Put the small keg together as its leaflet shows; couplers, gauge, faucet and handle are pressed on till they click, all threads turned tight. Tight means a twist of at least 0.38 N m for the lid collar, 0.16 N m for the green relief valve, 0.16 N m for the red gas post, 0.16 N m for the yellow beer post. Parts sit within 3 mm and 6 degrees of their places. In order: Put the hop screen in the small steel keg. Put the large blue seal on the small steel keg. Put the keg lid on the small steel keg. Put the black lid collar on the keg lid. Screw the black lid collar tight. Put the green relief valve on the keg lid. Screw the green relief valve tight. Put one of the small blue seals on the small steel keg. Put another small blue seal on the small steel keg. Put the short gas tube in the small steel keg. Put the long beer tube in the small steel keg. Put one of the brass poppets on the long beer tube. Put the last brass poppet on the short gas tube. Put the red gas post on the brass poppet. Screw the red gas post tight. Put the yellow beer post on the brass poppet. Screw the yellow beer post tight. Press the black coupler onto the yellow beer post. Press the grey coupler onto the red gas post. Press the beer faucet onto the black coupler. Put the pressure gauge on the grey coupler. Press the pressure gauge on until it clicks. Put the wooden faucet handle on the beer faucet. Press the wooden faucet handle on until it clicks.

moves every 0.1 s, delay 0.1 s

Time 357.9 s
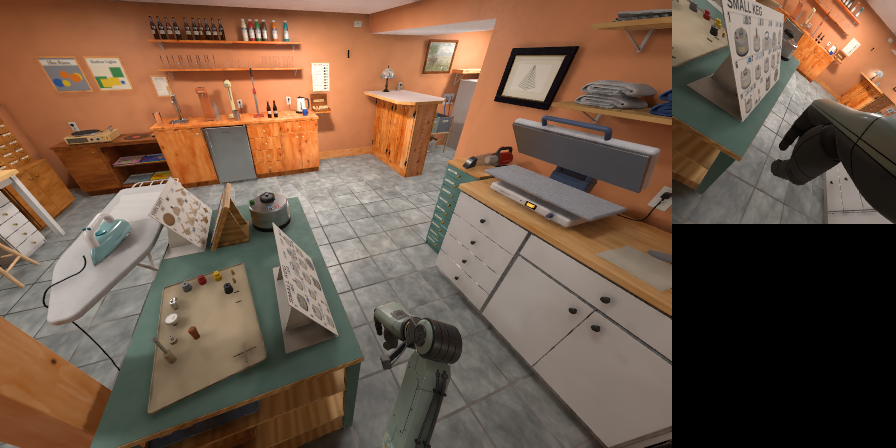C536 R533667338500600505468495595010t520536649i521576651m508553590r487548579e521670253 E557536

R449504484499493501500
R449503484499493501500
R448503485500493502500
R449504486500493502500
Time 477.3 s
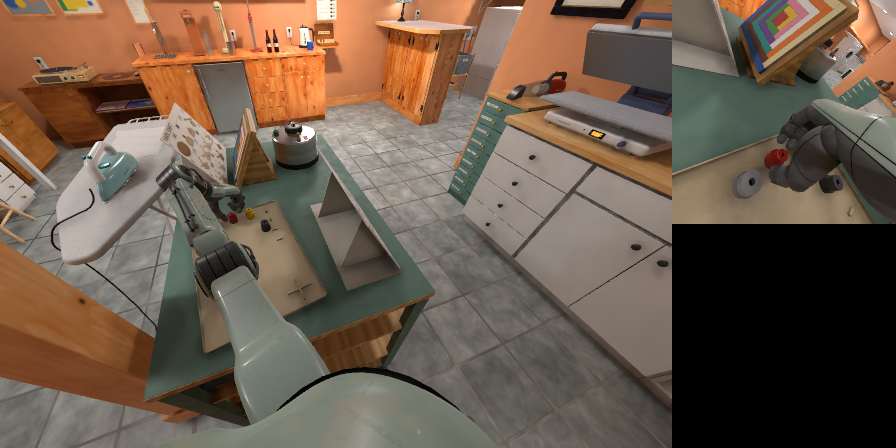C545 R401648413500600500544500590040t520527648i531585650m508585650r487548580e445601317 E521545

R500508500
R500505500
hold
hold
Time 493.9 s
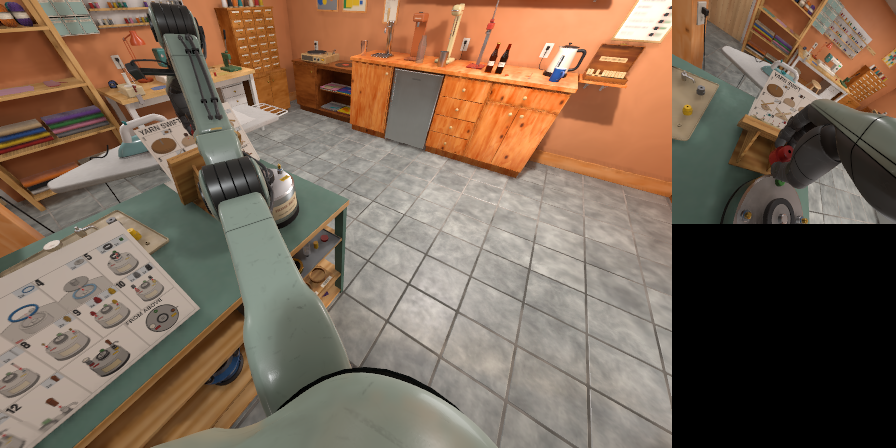C545 R402570415500600501434499575022t519533648i531574649m508575649r487551568e457560332 E521545

R524535495499486500500
R524536493499484500500
R524537493499484500500
R523538494499485500500
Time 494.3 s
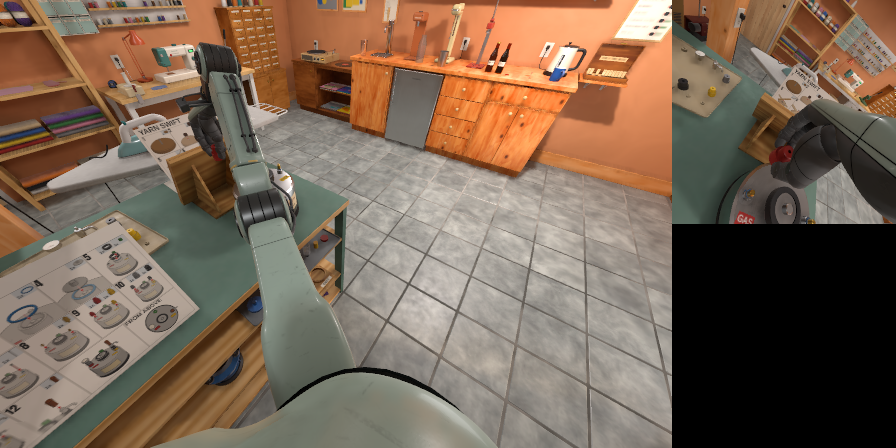C545 R412586412500600501419499559022t519533648i531574649m508575649r487551568e465579335 E521545

R522537495499485499500
R517531495500487500500
R511525496500490500500
R506520498
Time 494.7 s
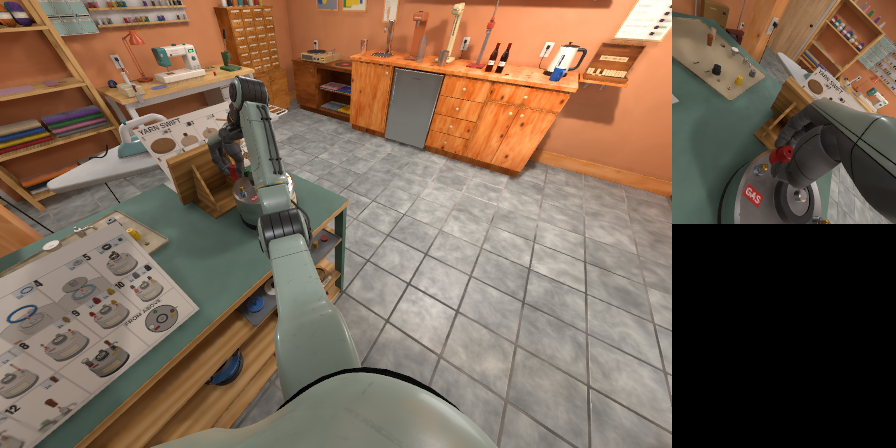C545 R420601410499600501409499541022t519533648i531574649m508575649r487551568e472592335 E521545

R502515500499498500500
R500508500
hold
hold
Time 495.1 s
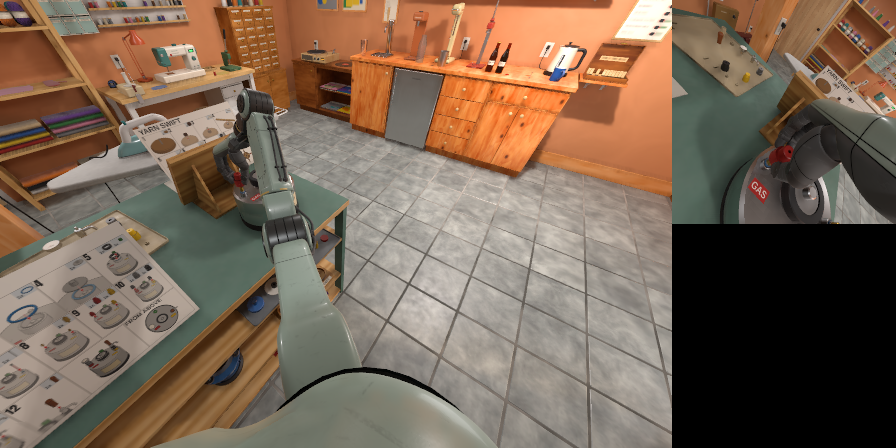C545 R421606410500600500407500538022t519533648i531574649m508575649r487551568e474596334 E521545

hold
hold
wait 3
R500502499
R500504499
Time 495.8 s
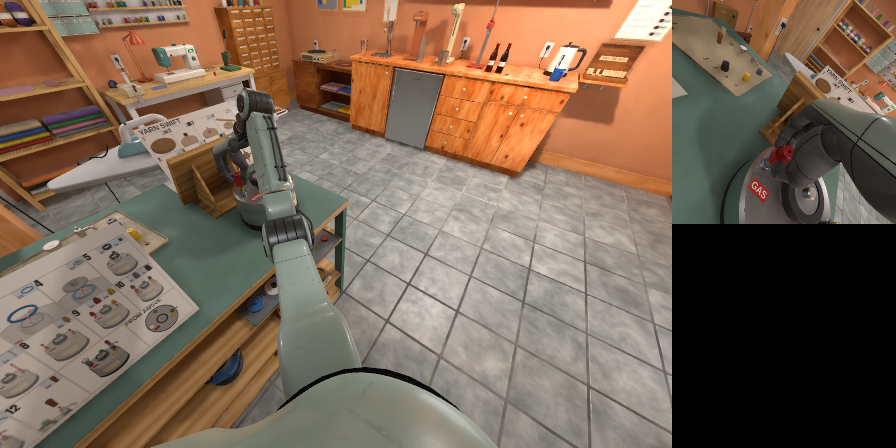C545 R421606410500600500407500538022t519533648i531574649m508575649r487551568e474596335 E521545

R500506499
R500506500
R500506500t502513497
R500506500
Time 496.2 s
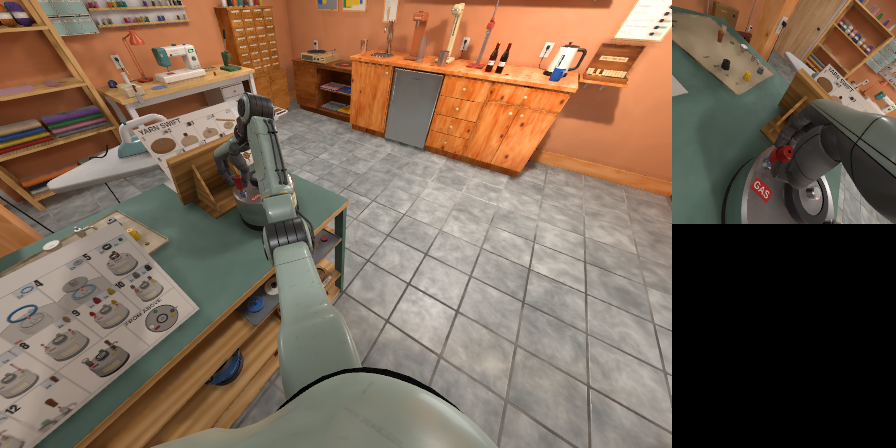C545 R421609409500600500407500538022t519533648i531574649m508575649r487551568e474598334 E521545

R500508500
R500509500
R500509500
R500508500
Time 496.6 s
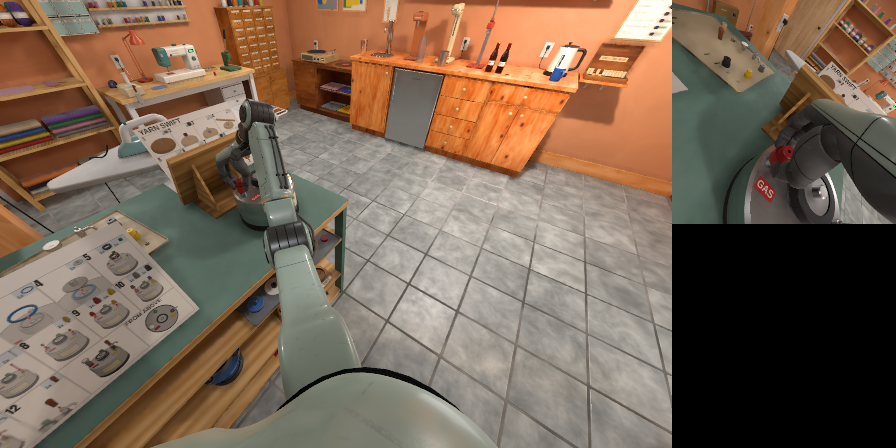C545 R421613409500600500407500538022t520533648i531574649m508575649r487551568e474600333 E521545

R501508500
R501507500
hold
hold
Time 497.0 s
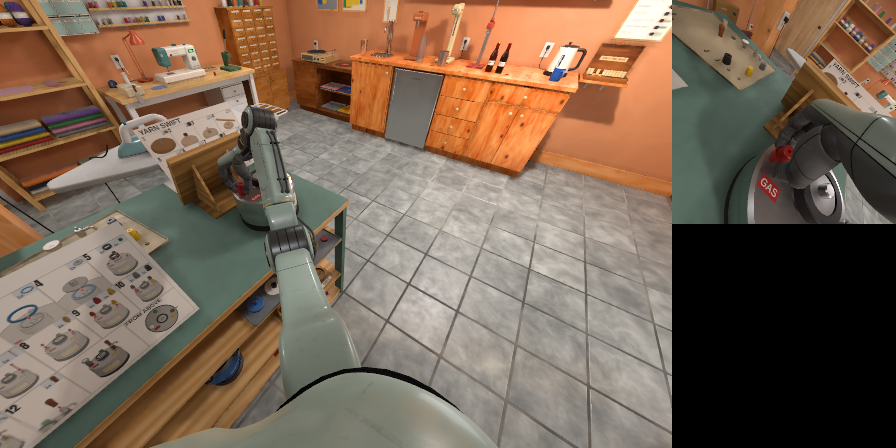C545 R421616409500600500407500538022t520533648i531574649m508575649r487551568e475602333 E521545

Rt501510498i499496499m500495498
Rt500503500i500499500m500498500
Rt500499500i500501500m500501500
hold
Rt500499500i500501500
Ri500501500m500501500
Rt500497500i500503500m500503500
Rt500497500i500503500m500504500
hold
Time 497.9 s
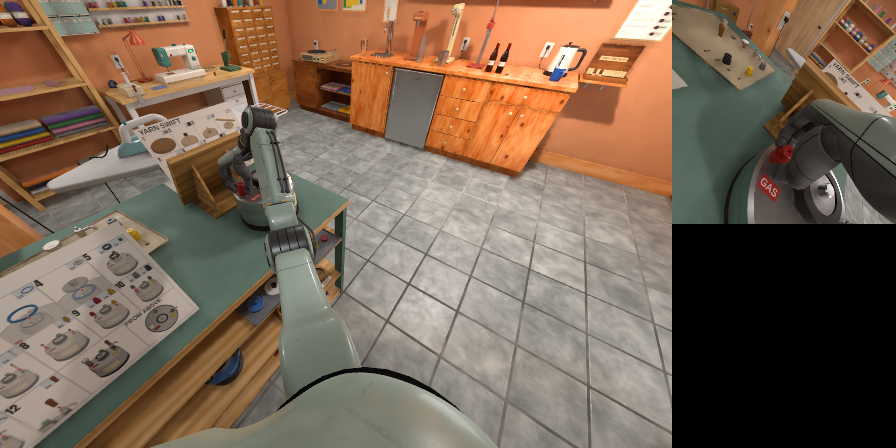C545 R421616409500600500407500538028t519530649i531577650m509578650r487551568e475602333 E521545

Rt500501500i500503500m500503500r500498505
Rr500499506
Ri500502500r500499506
Rr500499506
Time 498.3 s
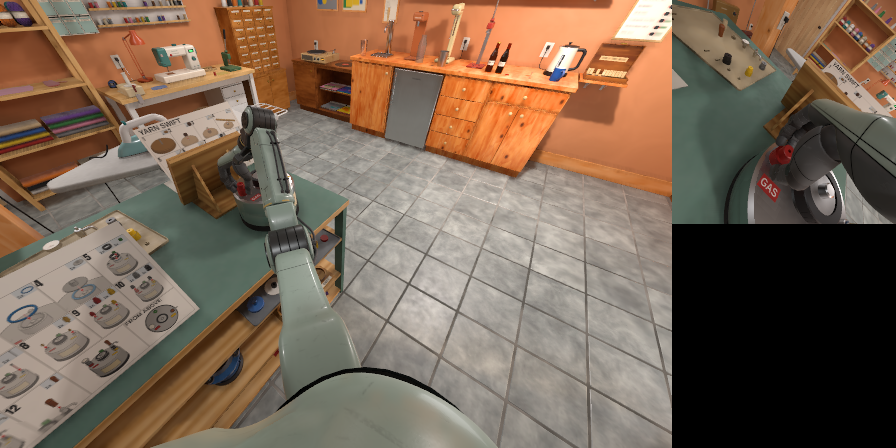C545 R421616409500600500407500538033t520529649i531581650m509582650r487550572e475602332 E521545

Ri500501500r500499506
Rr500499504
R500500498
R500499488
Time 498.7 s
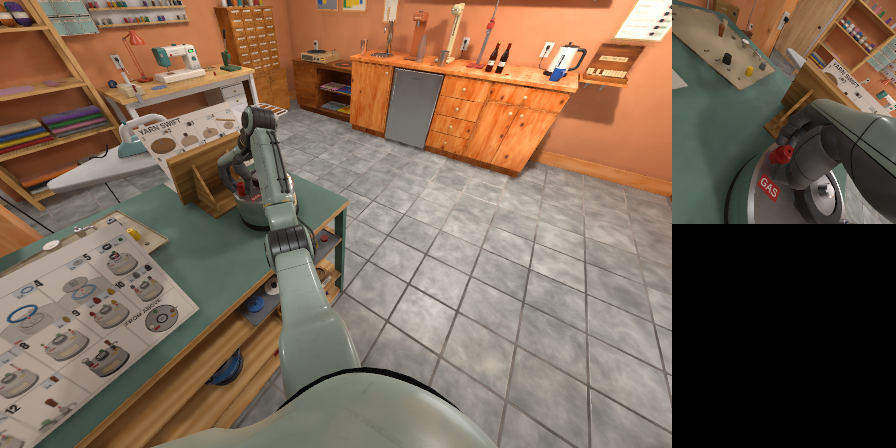C545 R421616409500600500407500538033t520530649i531582650m509582650r487549579e475602333 E521545

R501499482
R507500503
R514500528
R509500532
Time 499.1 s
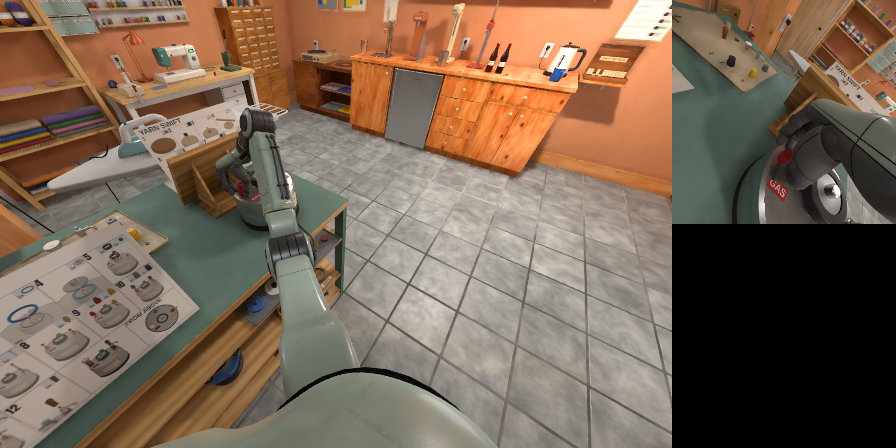C545 R422616407500600501407499538035t520530649i531582650m509585650r487548579e475605332 E521545

R494500519
R484499497
R482499476
R487500468
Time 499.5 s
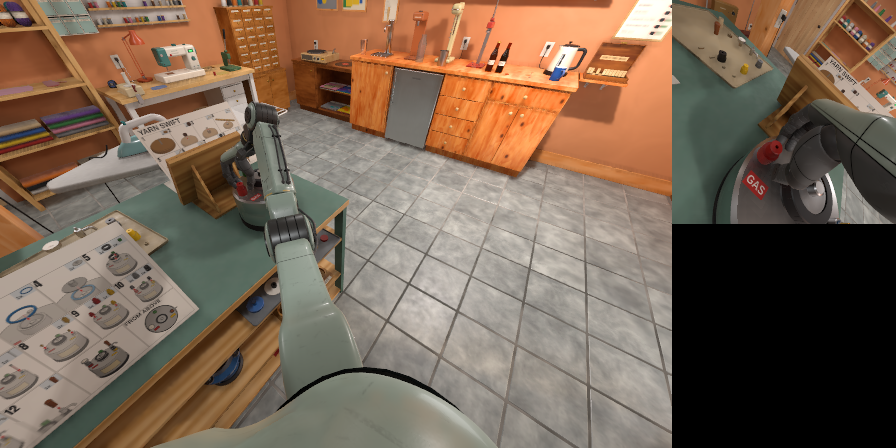C545 R420615414500600500407500538034t519530649i531583650m509582650r487548579e475597334 E521545

R499501474t505505500
R511501490
R518500515
R519500534
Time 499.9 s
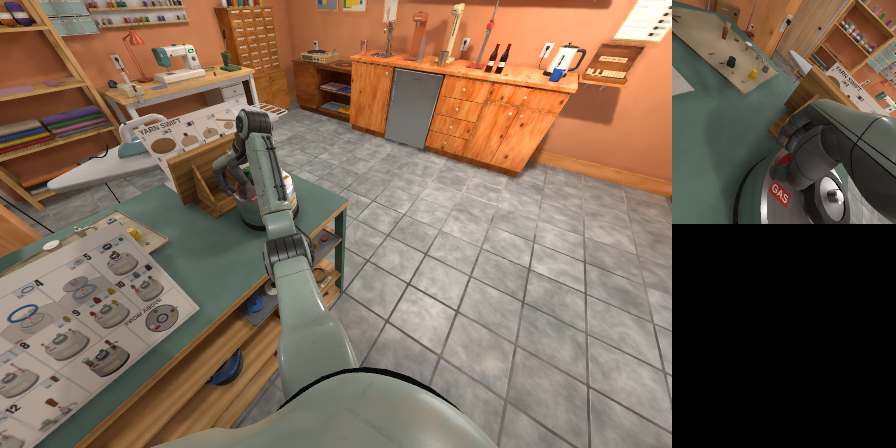C545 R420616404500600501407499538033t520530649i531582650m509582650r487548579e474607330 E521545

R508500532
R492500517
R483499495
R483499474
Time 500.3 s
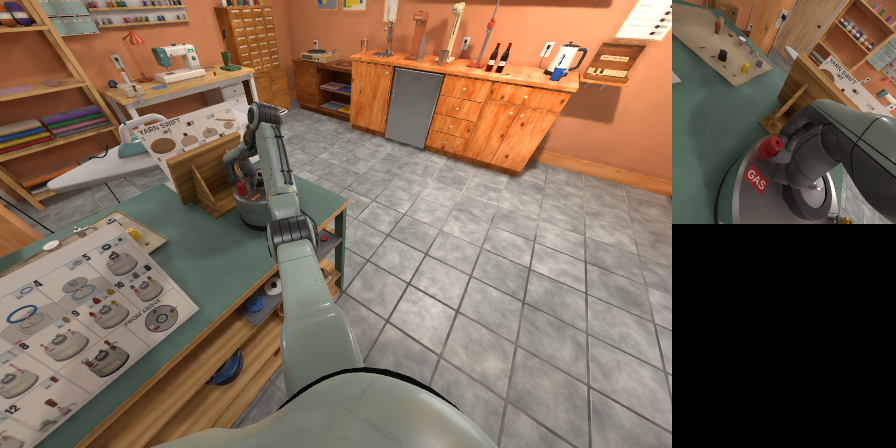C545 R422616415500600499407500538033t520530649i531583650m509582650r487548579e475596335 E521545

R488500467
R500500475
R512500493
R518501517
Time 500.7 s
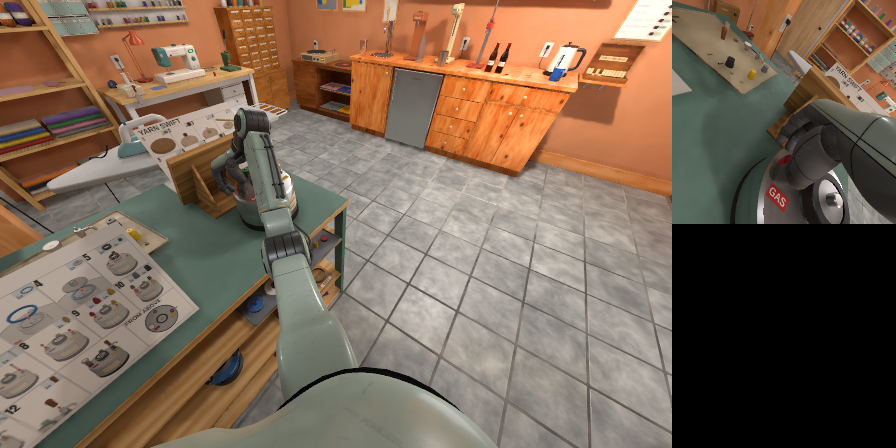C545 R418616405500600501407499538034t520530649i531582650m509582650r487548579e473606330 E521545

R518501534
R506500530
R491499515
R483499493
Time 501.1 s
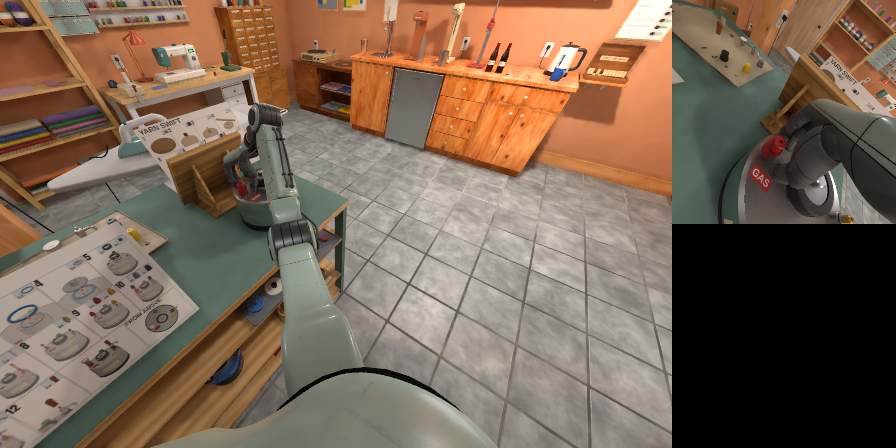C545 R424616414500600499407500538034t520530649i531583650m509582650r487548579e476598334 E521545

R483499473
R489500468
R501501476
R513501495
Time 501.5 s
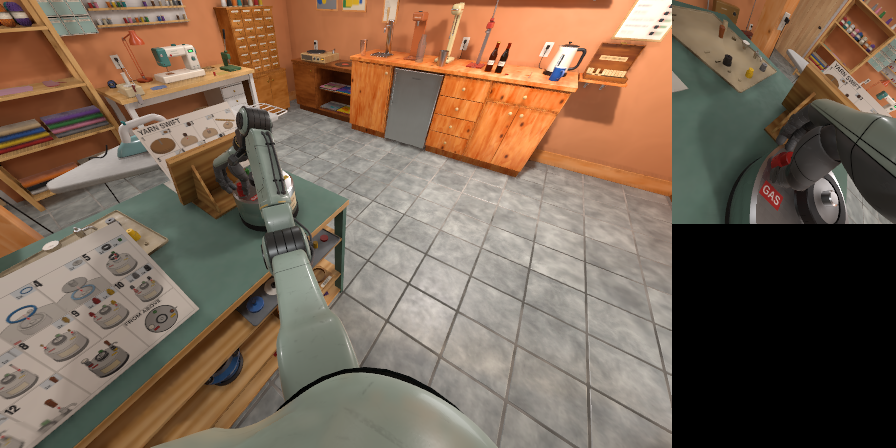C545 R418616406500600501407499538036t518528649i531582650m509582650r487548579e472604331 E521545

R518500520
R517500535
R505500528
R490500513i499497500
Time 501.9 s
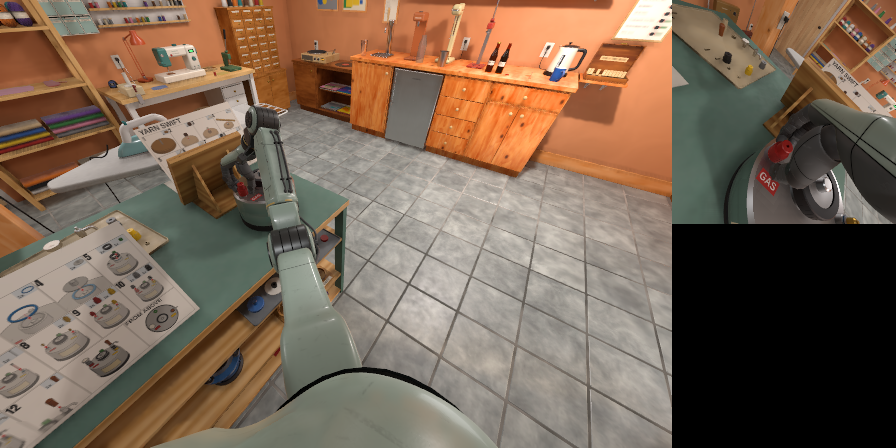C545 R424616412500600500407500538034t520530649i531585650m509583650r487548579e476600334 E521545

R482499490
R483499471
R490500468t502501500
R503500477t505506499
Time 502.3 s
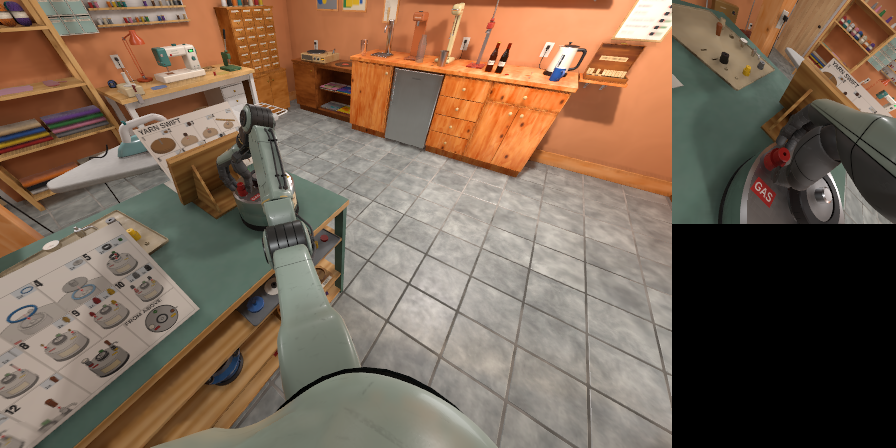C545 R419616410500600500407500538038t516525649i530582650m509582650r487548579e473601332 E521545

R514500497t501503499
R519501522t500501500
R517500535
R503500528
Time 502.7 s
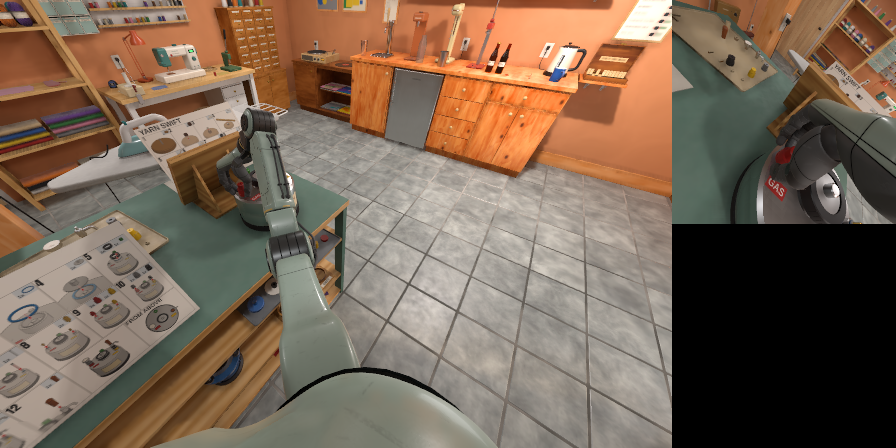C545 R422616408500600500407500538033t520531649i530582650m509584650r487548579e476604332 E521545

R489500511
R482499488
R483499470
R491500468
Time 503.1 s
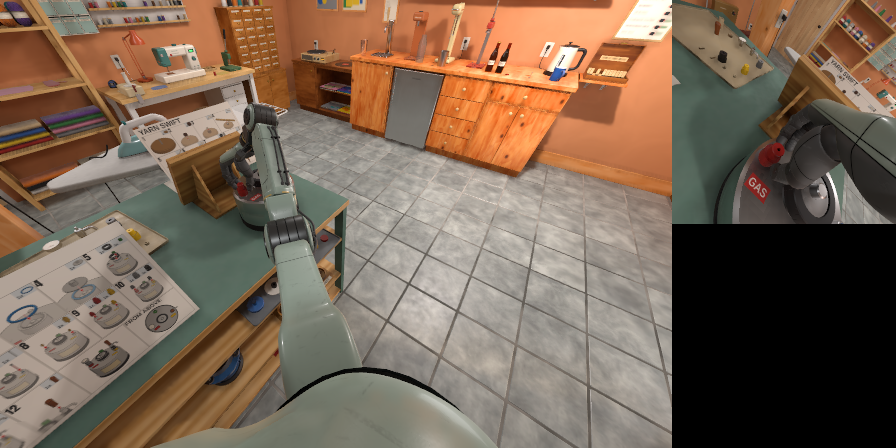C545 R420616413500600500407500538034t517529649i530582650m509582650r487548579e474598334 E521545

R504500479t505506499
R515501500
R519501524t500500499
R515500532t500499500
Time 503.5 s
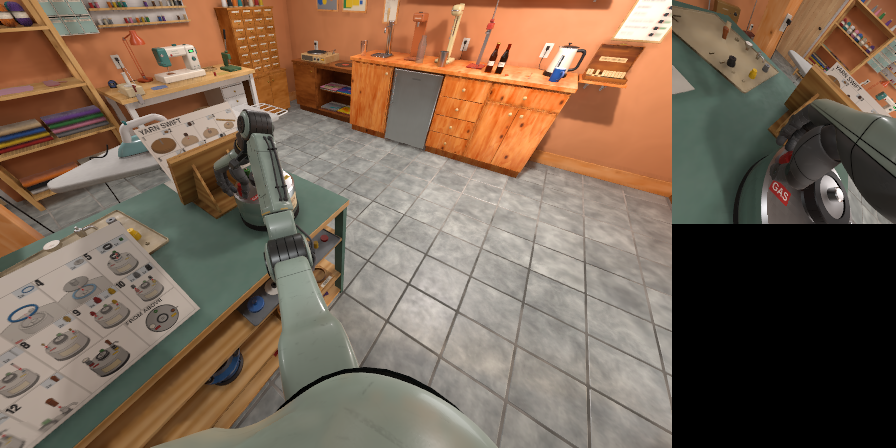C545 R421616405500600501407499538033t520531649i530582650m509583650r487548579e475607331 E521545

R501499513
R490499492i500497499
R490499489
hold
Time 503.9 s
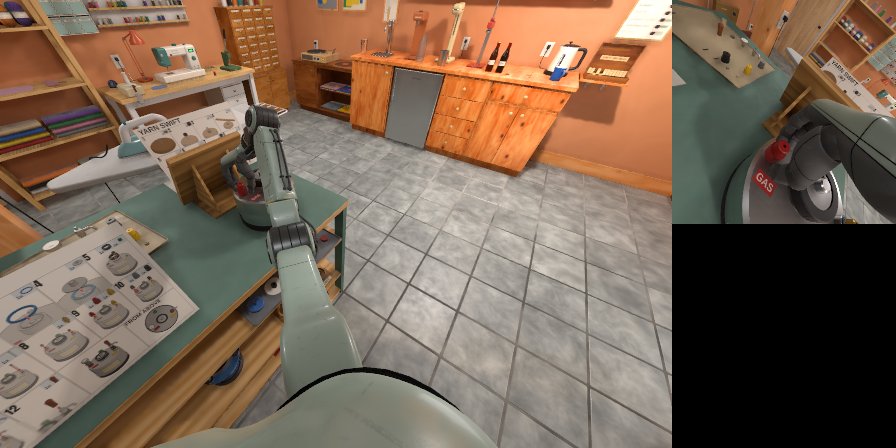C545 R422616411500600500407500538033t520530648i531582650m509582650r487548579e475601333 E521545

hold
hold
hold
hold
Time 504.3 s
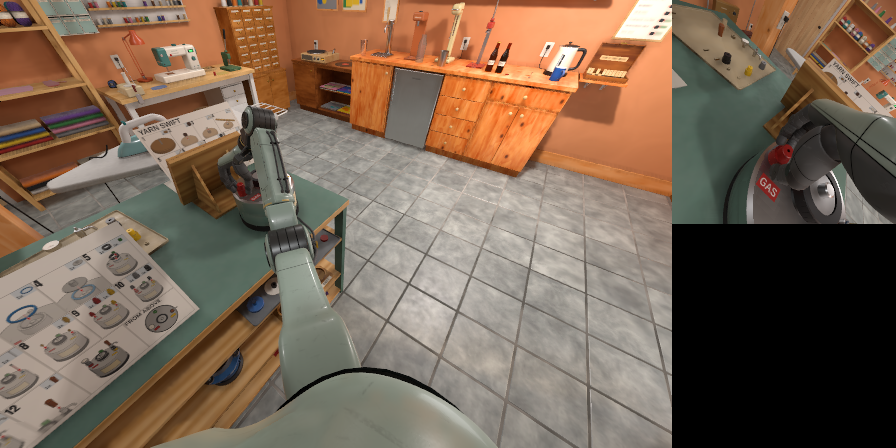C545 R421616410500600500407500538033t520530649i531582650m509582650r487548579e475602332 E521545

hold
R500500500
hold
hold
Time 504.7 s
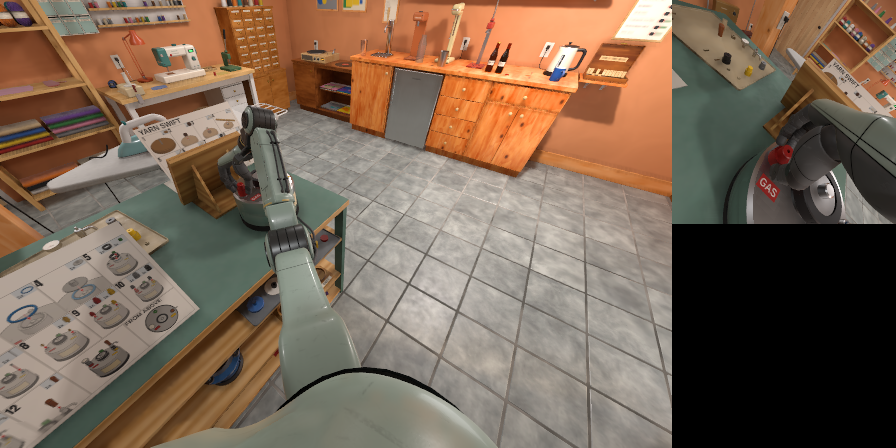C545 R421616410500600500407500538033t520530649i531582650m509582650r487548579e475602333 E521545

R500499512
R499500519
R493500500t499502500
R487500474
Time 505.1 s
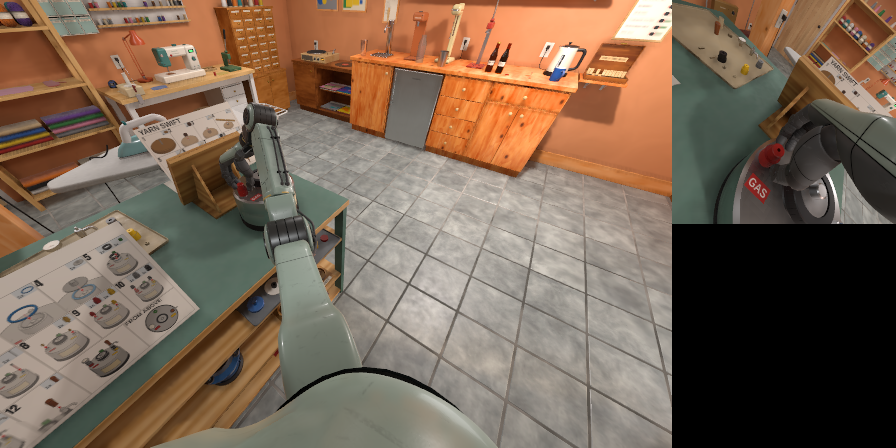C545 R420616414500600500407500538034t520529649i531582650m509582650r487548579e475597334 E521545

R491500467
R503500477t506507499
R514501499
R519501524t501500500
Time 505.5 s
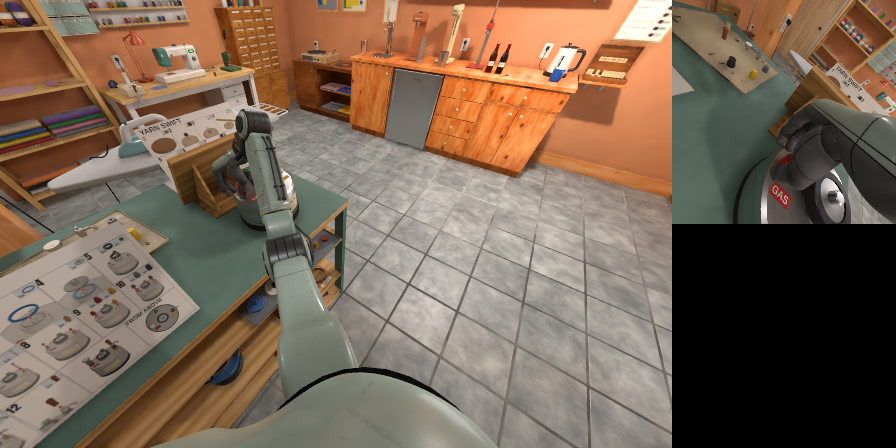C545 R420616405500600501407499538032t520531648i531582650m509582650r487548579e474607331 E521545

R516500534
R501499525
R487500508t499499500
R482500485
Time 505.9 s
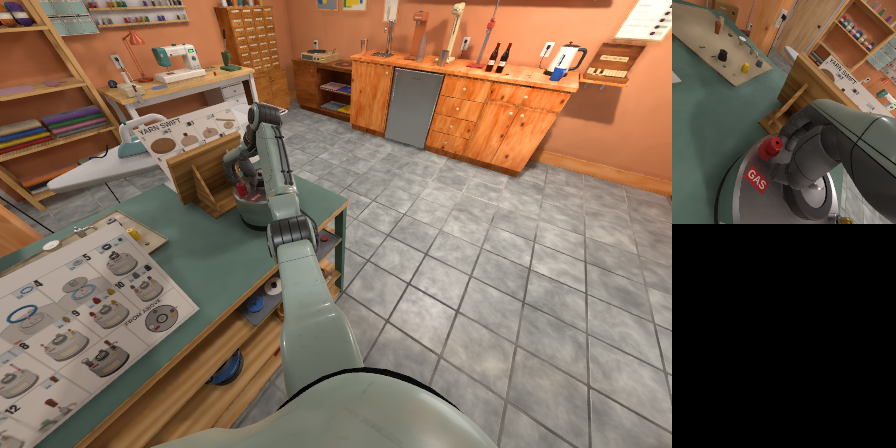C545 R422616415500600499407500538033t520530649i531582650m509582650r487548579e476597335 E521545

R483499469
R492500469500500500500
R505500479t505507500
R515501502
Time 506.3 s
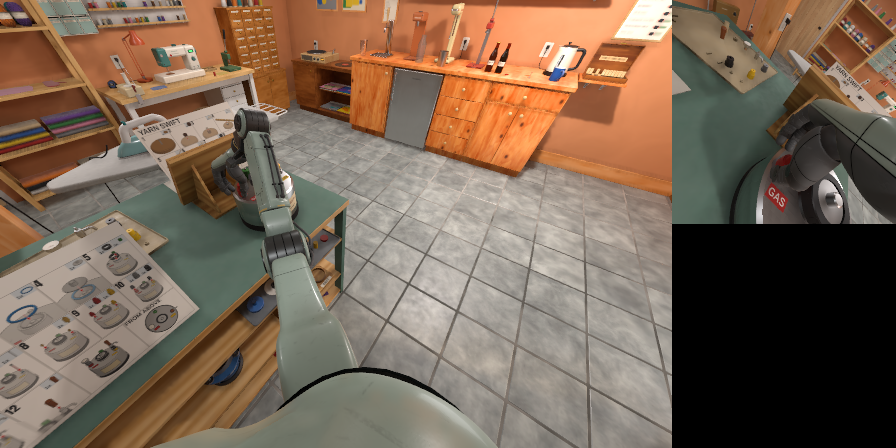C545 R418616405500600501407500538035t519528649i531582650m509582650r487548579e473605331 E521545

R519500526t501501500
R515500534
R499500524
R487500506
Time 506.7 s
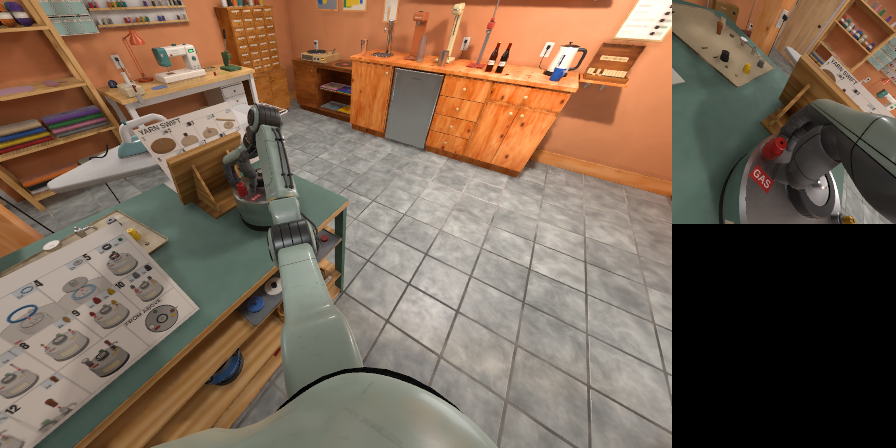C545 R424616414500600499407500538033t520531649i531583650m509582650r487548579e476599334 E521545

R482499483
R483499468
R493500469
R506500481t504507499
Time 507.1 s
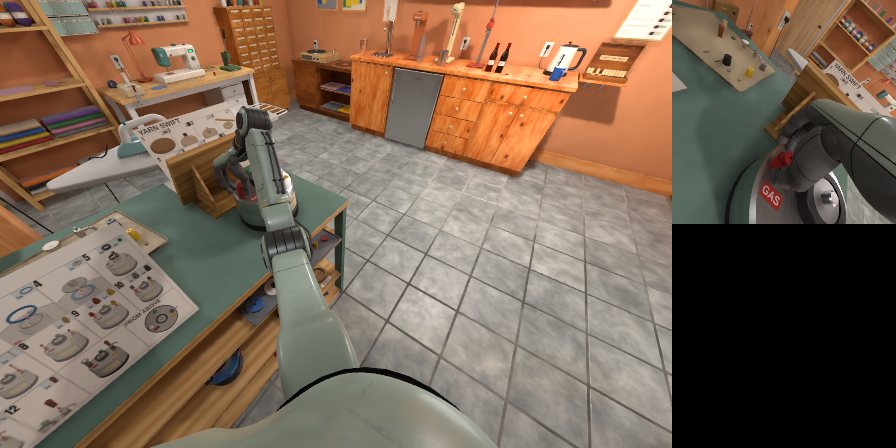C545 R417616407500600500407500538036t518527649i531582650m509582650r487548579e473602332 E521545

R516501505t501502500
R519501528
R513500534
R498500522
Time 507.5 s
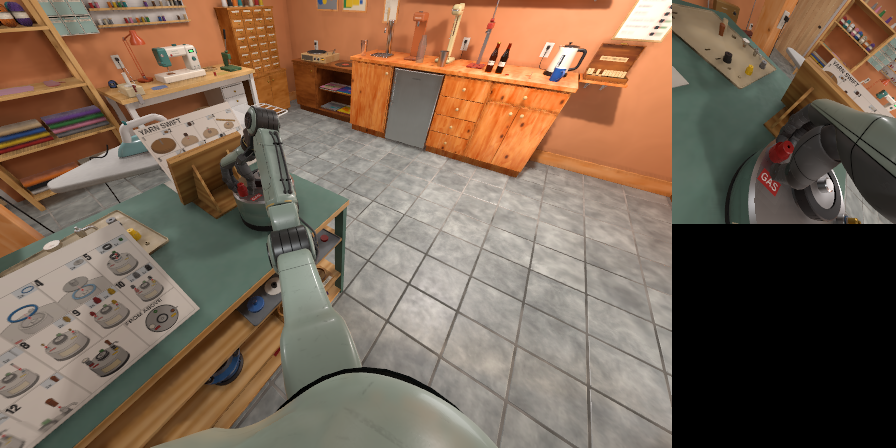C545 R423616411500600500407500538034t520530649i532584650m509583650r487548579e476603333 E521545

R486499504
R482499482
R484500468
R494501470
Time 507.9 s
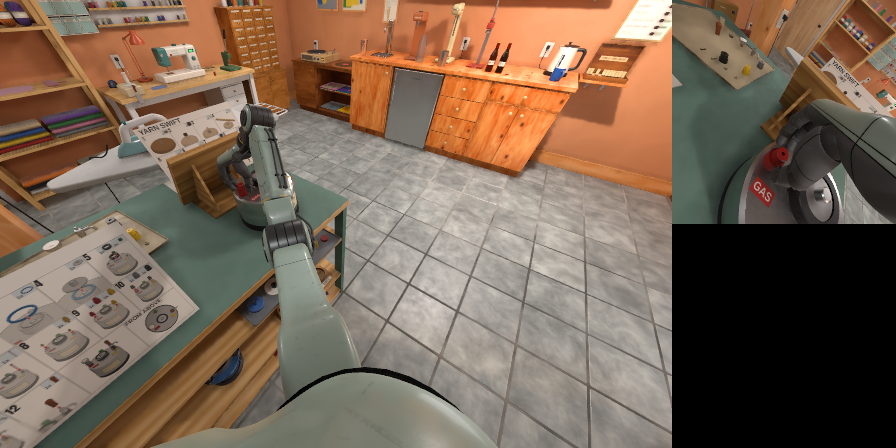C545 R419616410500600500408500538038t515525649i531582650m509582650r487548579e474599333 E521545

R507500483t504506499
R517500507
R519500529t500501500
R512500534t499499500
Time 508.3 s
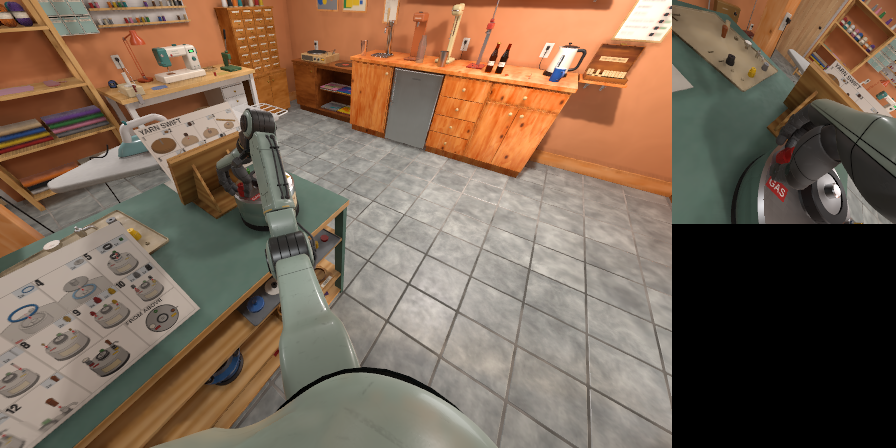C545 R422616408500600500407500538033t520531648i531582650m509584650r487548579e475606331 E521545

R496500521
R485500501
R482499479
R485500467
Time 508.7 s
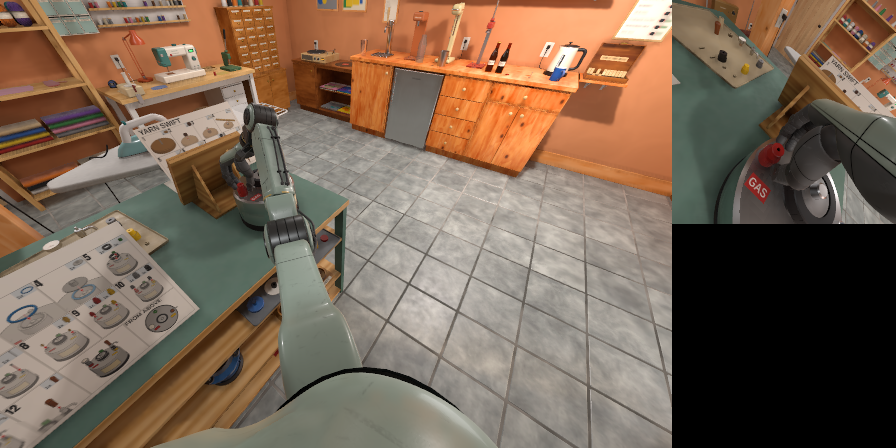C545 R420616413500600499408500538035t517528649i531582650m509582650r487548579e475596335 E521545

R496500472t505504500
R509500486t504506500
R517500510t501502500
R519501531
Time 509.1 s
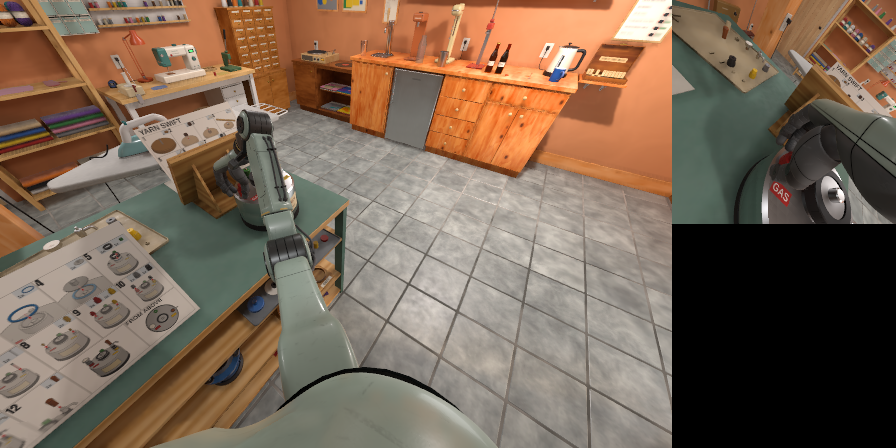C545 R420616405500600501407500538033t520530649i531582650m509582650r487548579e474607330 E521545

R511500533
R495500520i499498500
R484499499
R482499477
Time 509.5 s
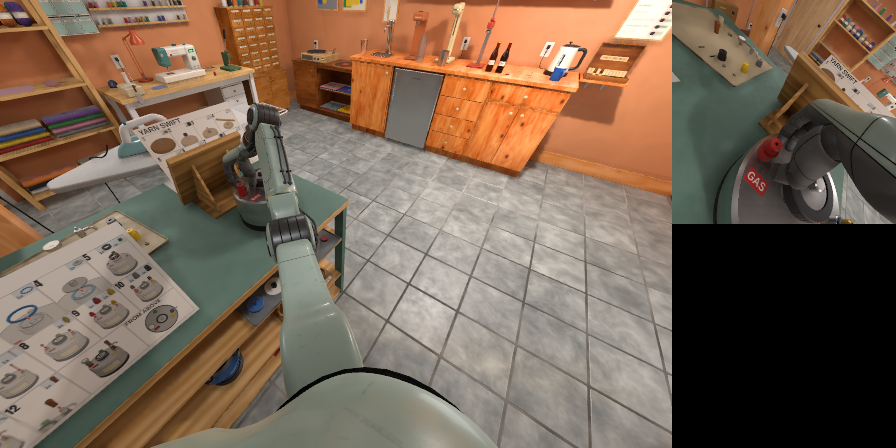C545 R421617415500600499407500538033t520530649i531582650m509582650r487548579e476596335 E521545

R486500469
R497500485
R509500507t504506499
R511501511t501502500
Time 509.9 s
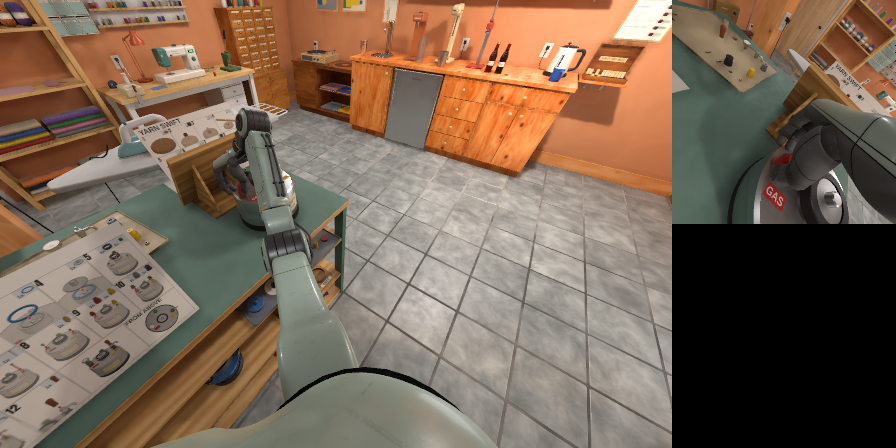C545 R419616408500600500407500538034t520529649i531582650m509582650r487548579e473604332 E521545

hold
Rt499501500
Rt499500500
hold
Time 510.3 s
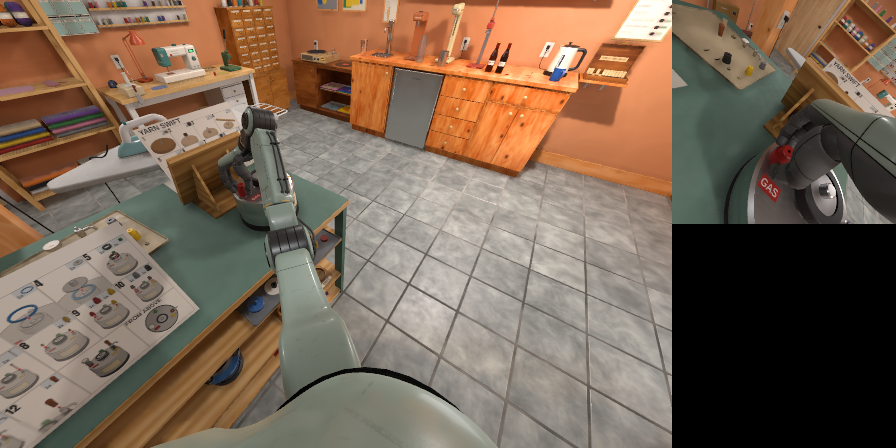C545 R421617410500600500407500538033t520530649i530582650m509582650r487548579e475602333 E521545

hold
hold
hold
R500499488
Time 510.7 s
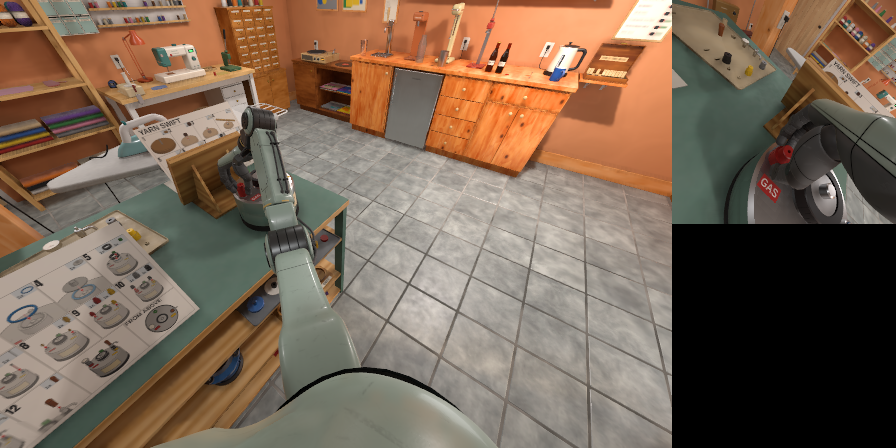C545 R421617410500600500407500538033t520530649i530582650m509582650r487548579e475602332 E521545

R502498481
R508499501
R515500528
R509500532
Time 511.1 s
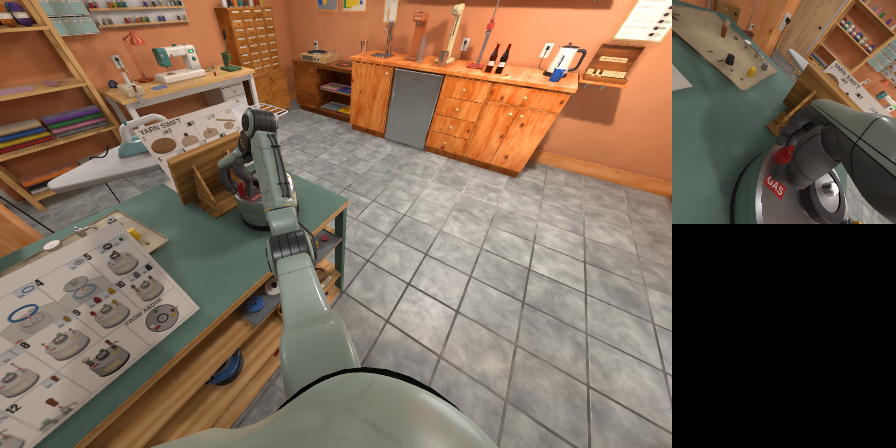C545 R423616409500600500407500538034t520530649i531582650m509584650r487548579e475605332 E521545

R495500519
R485500497
R482499475
R486500467
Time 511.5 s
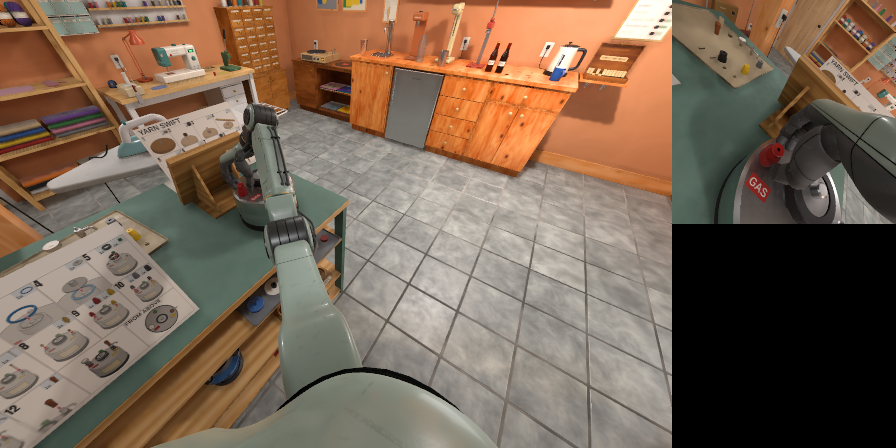C545 R420616413500600500408500538035t517529649i531582650m509582650r487548579e475597334 E521545

R499500475500500500500
R512500491t503504499
R518501515t501501500
R518501533
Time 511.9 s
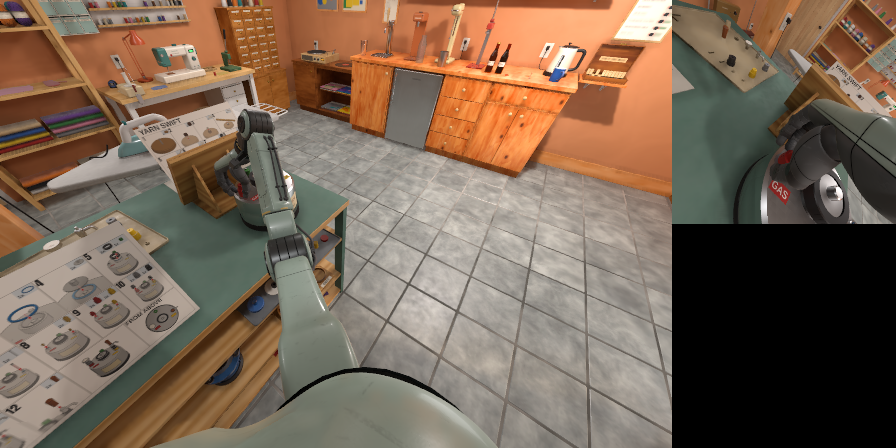C545 R421616405500600501407500538033t520531649i531582650m509584650r487548579e474607330 E521545

R508500532
R493500518
R484499495
R483499474
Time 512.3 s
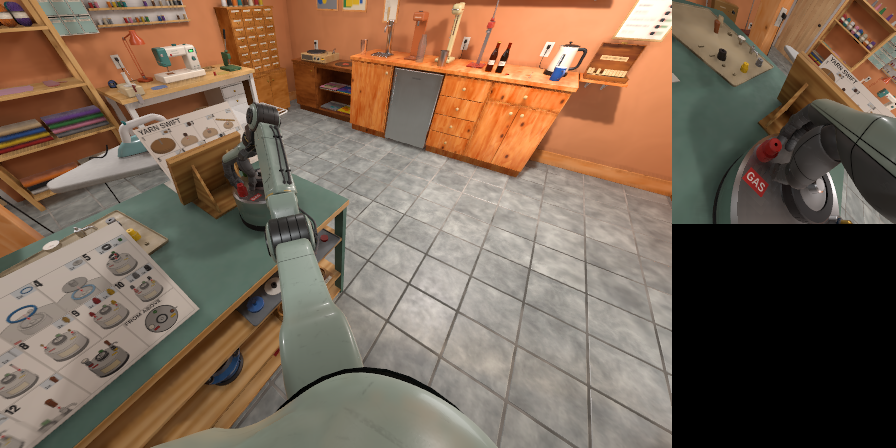C545 R421616415500600499407501538033t520530649i531582650m509582650r487548579e475596335 E521545

R488500467
R500500475
R512500493
R518500518
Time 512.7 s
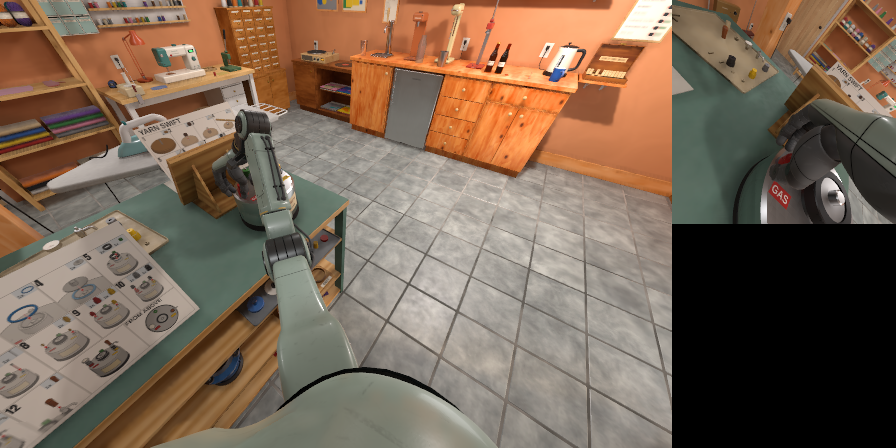C545 R419616404500600501408500538033t520530649i531582650m509582650r487548579e473606330 E521545

R518501534
R507500530
R492500516
R483499493
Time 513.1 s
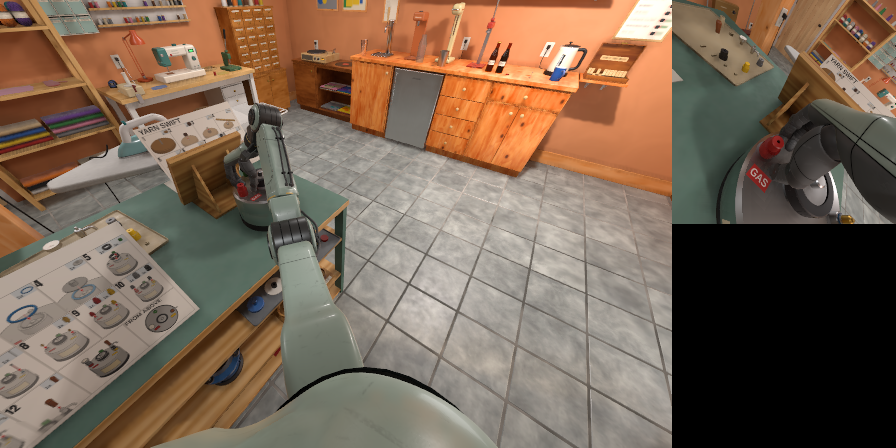C545 R423617415500600499407500538033t520530649i531582650m509582650r487548579e476598334 E521545

R482499472
R489500468
R501500477
R513500495
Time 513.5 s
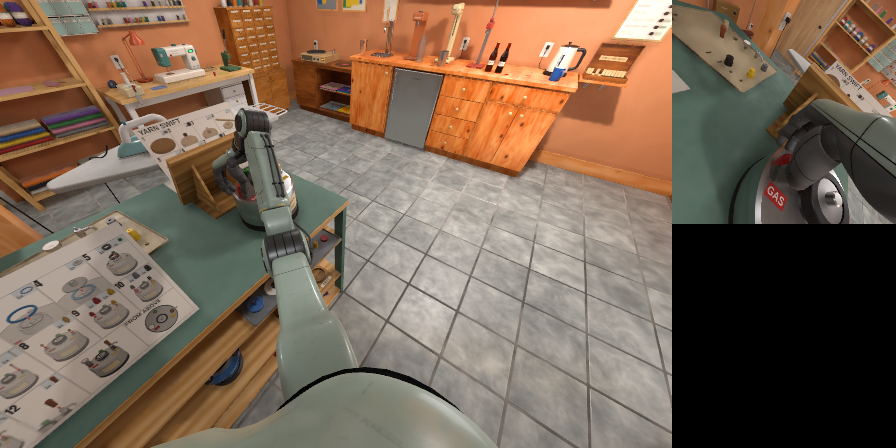C545 R418616405500600501408500538034t519529649i531582650m509582650r487548579e473604331 E521545

R519500519
R518501535
R505500529
R490500514
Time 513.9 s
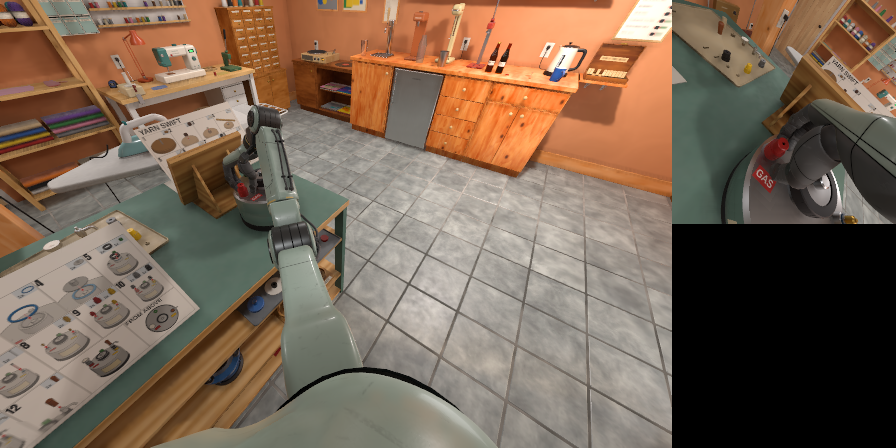C545 R424617414500600499407500538034t520530649i531584650m509583650r487548579e476601334 E521545

R483499491
R483499471
R490500468
R503500478
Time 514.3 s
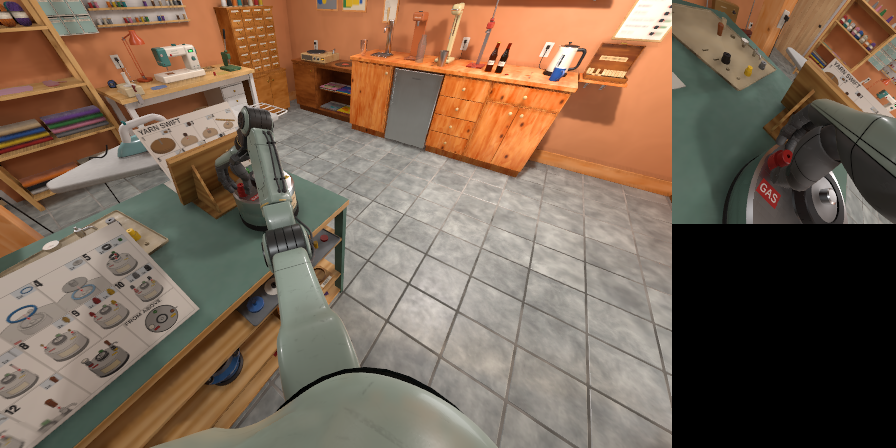C545 R418616408500600500407500538037t517526649i531582650m509582650r487548579e473601332 E521545

R514501497
R518501522
R516500535
R504499528
